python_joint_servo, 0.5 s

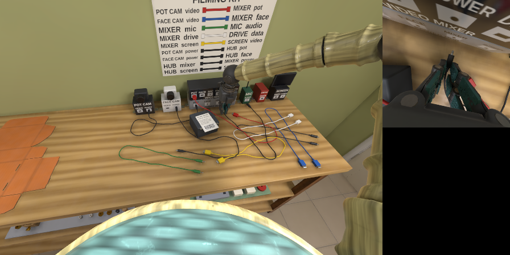R joints 116 29 44 97 -73 -53 43, 808 -147 45, 11 2 -99, 20 -98 1, 12. Torso joints 691. Base. Head 3 48. Camera 128 2 637, 67 3 -75, 5 -100 0
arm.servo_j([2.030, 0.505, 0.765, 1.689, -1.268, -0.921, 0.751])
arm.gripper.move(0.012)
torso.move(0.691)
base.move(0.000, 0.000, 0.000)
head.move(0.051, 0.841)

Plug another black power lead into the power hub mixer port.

arm.servo_j([2.005, 0.483, 0.788, 1.637, -1.263, -0.932, 0.735])
arm.gripper.move(0.000)
